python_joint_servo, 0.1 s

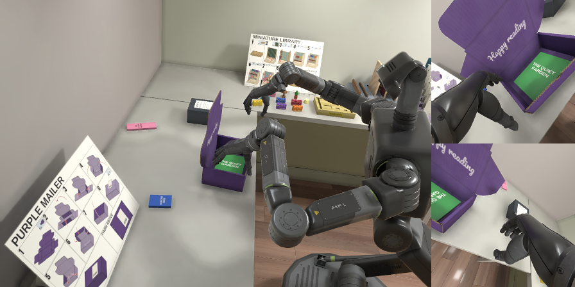R joints 78 57 -50 109 61 -85 38, 551 -275 918, 0 0 -100, 100 9 0, 43, tips 15 18 125, 21 76 125, 4 76 125, -13 77 121, -27 79 109. L joints 82 36 -60 111 51 -91 52, 544 108 897, 2 0 -100, -98 19 -2, 96, tips 15 13 123, 21 -105 124, 4 -108 125, -12 -108 121, -28 -104 102. Torso joints 179. Base. Camera 367 1104 1658, 20 -81 -56, -95 -30 9
right.servo_j([1.367, 0.986, -0.872, 1.897, 1.073, -1.488, 0.659])
right.gripper.move(0.043)
right.move_thumb(0.015, 0.018, 0.125)
right.move_index(0.021, 0.076, 0.125)
right.move_middle(0.004, 0.076, 0.125)
right.move_ring(-0.013, 0.077, 0.121)
right.move_little(-0.027, 0.079, 0.109)
left.servo_j([1.440, 0.622, -1.056, 1.937, 0.889, -1.585, 0.910])
left.gripper.move(0.096)
left.move_thumb(0.015, 0.013, 0.123)
left.move_index(0.021, -0.105, 0.124)
left.move_middle(0.004, -0.108, 0.125)
left.move_ring(-0.012, -0.108, 0.121)
left.move_little(-0.028, -0.104, 0.102)
torso.move(0.179)
base.move(0.000, 0.000, 0.000)

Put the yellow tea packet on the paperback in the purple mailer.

right.servo_j([1.368, 0.986, -0.872, 1.897, 1.072, -1.490, 0.658])
right.gripper.move(0.042)
left.servo_j([1.389, 0.818, -0.975, 1.990, 1.039, -1.462, 0.684])
left.move_index(0.021, -0.107, 0.124)
left.move_little(-0.028, -0.106, 0.102)
